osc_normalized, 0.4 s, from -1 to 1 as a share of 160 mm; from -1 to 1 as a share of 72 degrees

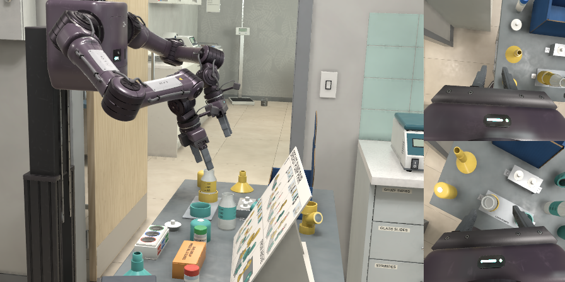R 424 -41 998, 31 21 -93, 55 -84 -1, 82. L 456 236 1039, 38 -1 -92, 3 -100 2, 34. Base. Camera 750 -1809 1471, -16 96 -22, 98 18 3

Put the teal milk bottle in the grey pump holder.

[0.240, -0.511, 0.091, -0.004, 0.016, -0.320, -0.49, 0.174, -0.534, -0.161, -0.003, -0.035, -0.183, 0.37, 0.000, 0.000, 0.000]
